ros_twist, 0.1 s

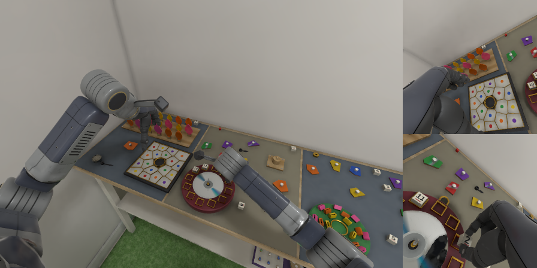R 548 -40 848, 0 0 -100, 97 -25 0, 7, tips 15 31 124, 15 61 125, 7 45 62, -10 43 56, -22 42 51. L 527 223 1051, 0 0 -100, -100 0 0, 96, tips 15 12 123, 21 -106 124, 4 -106 125, -13 -107 122, -28 -104 102. Base. Camera 104 0 1442, 74 11 -66, 14 -99 -1

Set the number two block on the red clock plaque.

right_twist: {linear: {x: 0.008, y: 0.002, z: -0.021}, angular: {x: 0.01, y: -0.01, z: -0.17}}
right_gripper: {position: 0.000}
right_thumb: {thumb_x: 0.000, thumb_y: 0.000, thumb_z: 0.000}
right_index: {index_x: 0.000, index_y: 0.000, index_z: 0.000}
right_middle: {middle_x: 0.000, middle_y: 0.000, middle_z: 0.000}
right_ring: {ring_x: 0.000, ring_y: 0.000, ring_z: 0.000}
right_little: {little_x: 0.000, little_y: 0.000, little_z: 0.000}
left_twist: {linear: {x: 0.000, y: 0.000, z: 0.000}, angular: {x: 0.00, y: 0.00, z: 0.00}}
left_gripper: {position: 0.096}
left_thumb: {thumb_x: 0.000, thumb_y: 0.000, thumb_z: 0.000}
left_index: {index_x: 0.000, index_y: 0.000, index_z: 0.000}
left_middle: {middle_x: 0.000, middle_y: 0.000, middle_z: 0.000}
left_ring: {ring_x: 0.000, ring_y: 0.000, ring_z: 0.000}
left_little: {little_x: 0.000, little_y: 0.000, little_z: 0.000}
cmd_vel: {linear: {x: 0.000, y: 0.000}, angular: {z: 0.00}}
